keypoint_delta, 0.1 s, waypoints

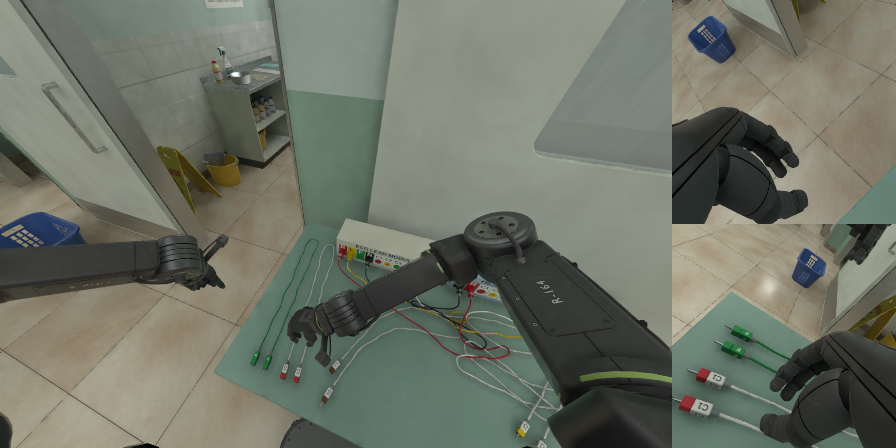R -81 601 186, -4 99 -16, -90 3 44, 19, tips 12 23 105, 20 55 105, 5 55 106, -8 34 55, -18 33 49. L -307 522 300, 30 95 1, 83 -26 -49, 19, tips 12 -23 104, 20 -55 105, 5 -55 105, -8 -34 55, -18 -32 50. Base. Camera 694, 0 71 70, 100 0 0

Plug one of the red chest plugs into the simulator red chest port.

R464512489509502506495500494t500500500i500500500m500500500r500500500l500500499 L500500500504499498496501502t500500500i500500500m500500501r500500499l500500500 B500500500
